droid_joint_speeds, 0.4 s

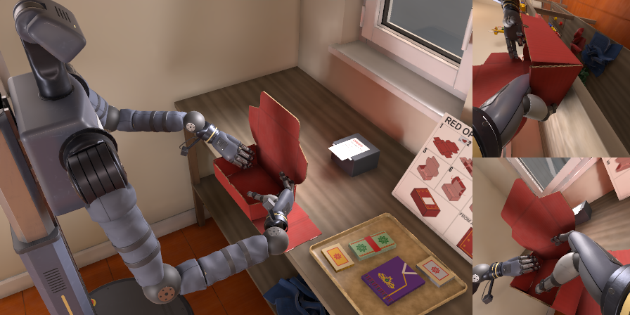R joints 8 16 0 85 100 -58 -6, 532 -125 863, -6 99 -16, 99 7 11, 96, tips 15 -12 123, 24 106 124, 7 106 126, -10 40 66, -21 40 59. L joints 22 31 -41 99 43 -41 -63, 565 101 784, 68 5 -73, -7 100 0, 17, tips 14 -39 122, 21 -72 125, 5 -70 125, -13 -69 121, -28 -71 109. Torso joints 686. Base. Camera 24 -1022 1808, 32 71 -63, 89 -45 -5

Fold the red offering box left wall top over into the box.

[0.01, 0.00, 0.00, -0.01, 0.00, 0.00, 0.00, 0.00, 0.000, 0.000, 0.000, 0.000, 0.000, 0.000, 0.000, 0.000, 0.000, 0.000, 0.000, 0.000, 0.000, 0.000, 0.000, 0.00, -0.01, -0.02, -0.06, 0.01, 0.05, -0.03, 0.97, 0.012, 0.000, 0.000, 0.000, 0.000, 0.000, 0.000, 0.000, 0.000, 0.000, 0.000, 0.000, 0.000, 0.000, 0.000, -0.001, 0.000, 0.000, 0.000]
